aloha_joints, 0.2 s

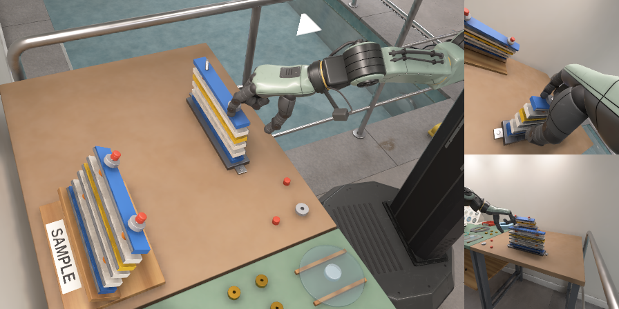R joints -14 -3 110 -34 -60 40, 612 34 144, 32 -13 -94, 88 -34 34, 48, tips 19 9 149, 21 99 151, 8 52 89, -14 49 79. Torso joints 772. Base. Camera 852 691 812, -20 -63 -75, -97 20 9
[-0.245, -0.056, 1.913, -0.598, -1.044, 0.698, 0.42, 0.019, 0.009, 0.149, 0.021, 0.099, 0.151, 0.008, 0.052, 0.089, -0.014, 0.049, 0.079, 0.772, 0.000, 0.000, 0.000]

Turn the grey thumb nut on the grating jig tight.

[-0.185, -0.052, 1.908, -0.548, -1.010, 0.638, 0.43, 0.020, 0.008, 0.148, 0.020, 0.104, 0.150, 0.008, 0.052, 0.089, -0.014, 0.049, 0.079, 0.772, 0.000, 0.000, 0.000]
